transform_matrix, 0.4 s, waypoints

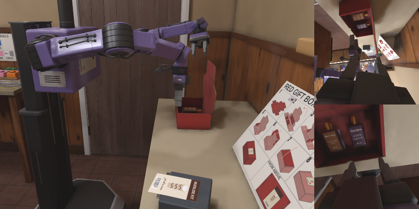R 537 -29 891, -1 0 -100, 7 -100 0, 62. L 631 198 1071, -1 -79 -61, 95 -20 24, 46. Base. Camera 548 -1060 1245, -9 94 -34, 99 10 2
right matrix: 0.998 0.067 -0.006 0.537 0.067 -0.998 -0.002 -0.029 -0.006 0.002 -1.000 0.891; gripper: 0.062
left matrix: 0.313 0.950 -0.011 0.631 0.574 -0.199 -0.794 0.198 -0.757 0.242 -0.607 1.071; gripper: 0.046
base: 0.000 0.000 0.000

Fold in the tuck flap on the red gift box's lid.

right matrix: 0.998 0.067 -0.003 0.538 0.067 -0.998 0.001 -0.029 -0.003 -0.001 -1.000 0.891
left matrix: -0.042 0.998 0.054 0.670 0.467 0.067 -0.882 0.175 -0.883 -0.012 -0.469 1.070
